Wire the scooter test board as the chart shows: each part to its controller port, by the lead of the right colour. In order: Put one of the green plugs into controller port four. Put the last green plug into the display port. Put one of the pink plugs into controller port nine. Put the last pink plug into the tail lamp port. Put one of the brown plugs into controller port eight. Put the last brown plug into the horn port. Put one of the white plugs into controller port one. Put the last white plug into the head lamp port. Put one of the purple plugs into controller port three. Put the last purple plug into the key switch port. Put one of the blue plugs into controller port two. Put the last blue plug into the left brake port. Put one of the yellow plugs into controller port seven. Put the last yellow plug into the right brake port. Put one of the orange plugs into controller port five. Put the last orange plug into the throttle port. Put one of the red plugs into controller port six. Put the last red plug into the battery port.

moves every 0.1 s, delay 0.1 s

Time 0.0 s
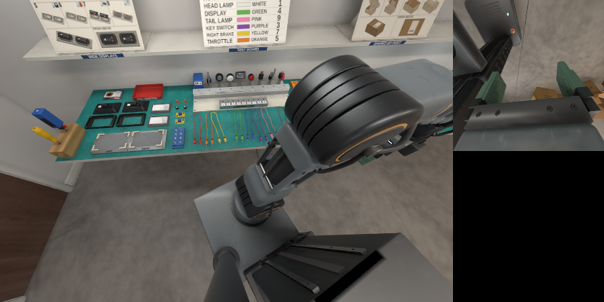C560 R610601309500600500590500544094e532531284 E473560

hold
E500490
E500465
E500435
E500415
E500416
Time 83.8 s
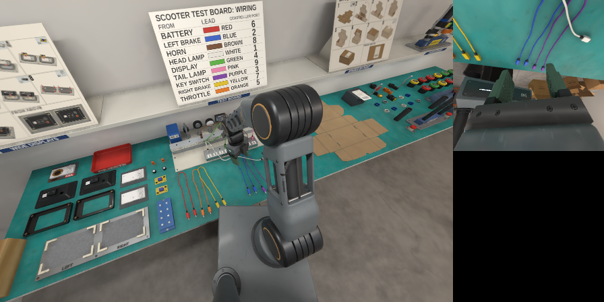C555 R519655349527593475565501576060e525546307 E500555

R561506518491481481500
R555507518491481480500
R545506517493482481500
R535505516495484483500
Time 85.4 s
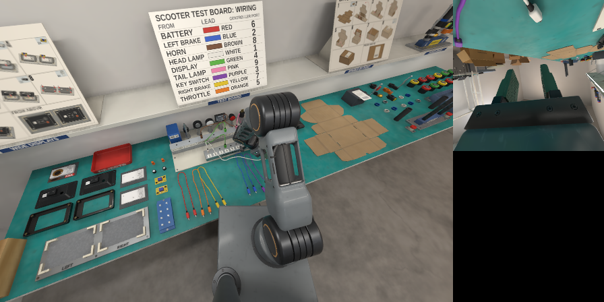C555 R555664363578562493508500600040e526561323 E500555

R497524510501476497500
R497520509501479498500
R498514506501485498500
R499509504500490499500
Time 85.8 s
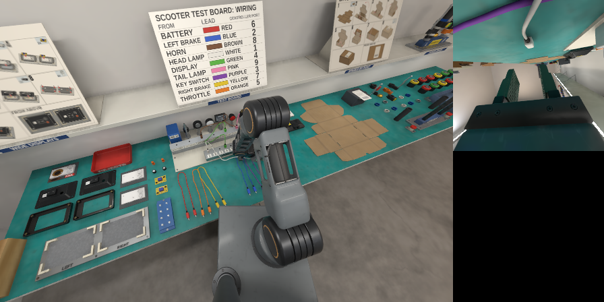C555 R554673367579558520475500597040e523566326 E500555

R499505501500495499500
hold
hold
hold
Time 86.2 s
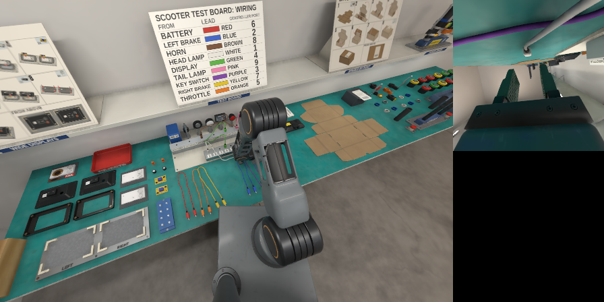C555 R554676368577557528466501594040e522568327 E500555

hold
hold
R501499501
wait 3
R501506502500503500485
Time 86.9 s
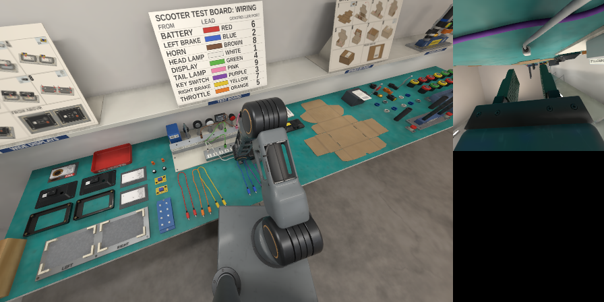C555 R554676368577557528466500594040e523567327 E500555

R502513503500505501500
R501517502500505501500
R500516501
R500513500
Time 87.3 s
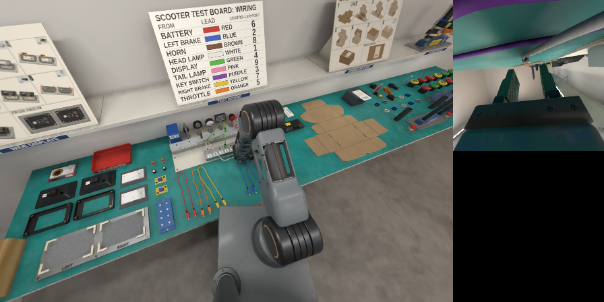C555 R554680369578558524471500596037e522571329 E500555

R500509500
R500505500
hold
hold
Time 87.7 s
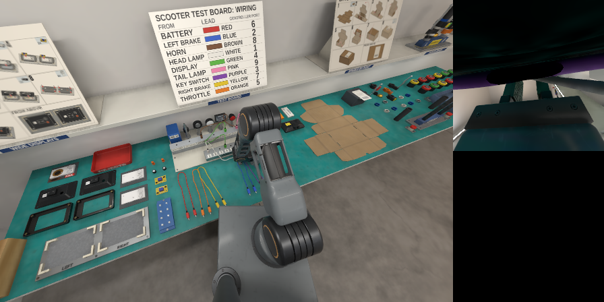C555 R554684369578557523472500596025e522575332 E500555

R500502500500500500475
hold
hold
hold
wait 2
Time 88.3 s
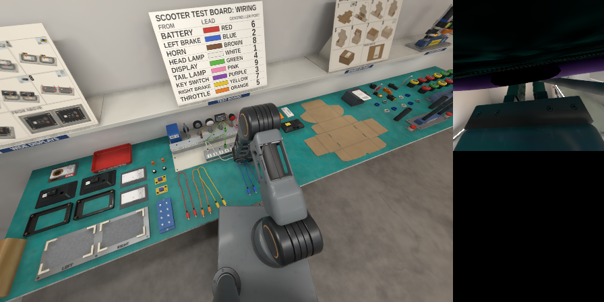C555 R554684369579557523472500596013e522575332 E500555

hold
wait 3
R501497501
R501492500500500501500
R500484499500503503500
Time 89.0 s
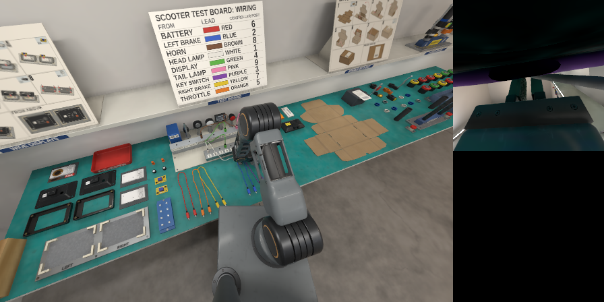C555 R554683369578557523472500596012e522575331 E500555

R499479497499507505500
R498478496498512509500
R497481494497516513500
R495485495498519516500
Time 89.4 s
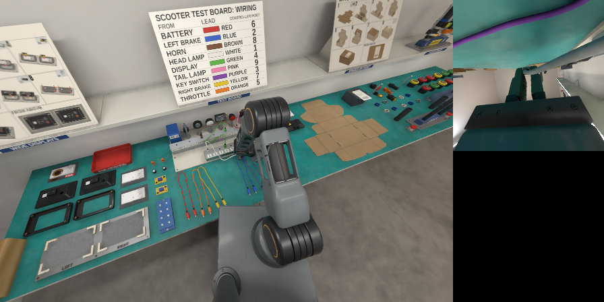C555 R554675368575565513484499599012e524567327 E500555

R493489495499521517500
R490491496500521517500
R487491497502521518500
R484491496503521517500
